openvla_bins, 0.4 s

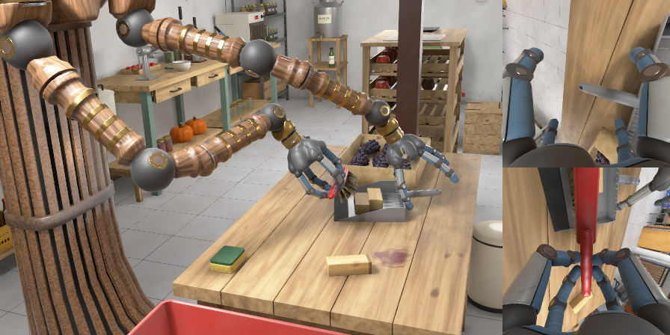R 248 62 1647, 66 74 14, 36 -15 -92, 25, tips 0 -23 175, 20 5 174, 4 21 174, -21 -3 174. L 566 50 1776, 60 78 16, -66 61 -45, 195, tips 0 111 178, 110 0 179, 0 -110 179, -110 0 179. Camera 721, -5 -95 -32

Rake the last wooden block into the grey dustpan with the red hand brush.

106 140 70 133 171 150 13 128 128 128 128 128 128 128 128 128 128 128 128 128 128 128 128 128 128 255 128 127 129 128 128 128 128 128 128 128 128 128
